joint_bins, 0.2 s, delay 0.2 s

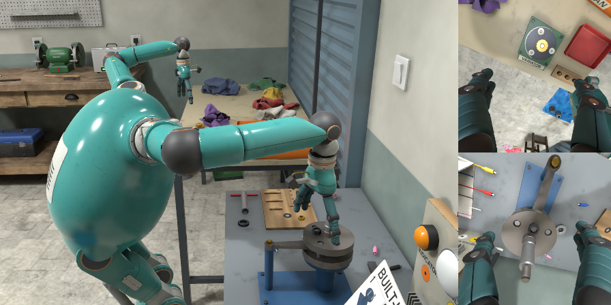R joints 115 125 -91 100 -73 90 91, 351 -568 205, 1 2 -100, 3 100 2, 126, tips 0 -75 146, 12 74 147, -12 74 147. L joints 125 122 -87 109 -72 99 -75, 362 499 252, 1 0 -100, 0 -100 0, 126, tips 0 75 145, 12 -74 147, -12 -74 147. Torso joints 399. Base. Camera -145 -1251 726, 35 86 -38, 92 -39 -2

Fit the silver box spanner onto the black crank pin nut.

132 107 142 124 131 141 94 238 128 126 126 128 128 127 128 128 127 128 128 128 128 128 128 128 255 128 128 128 128 128 128 128 128 128 128 128 128 128
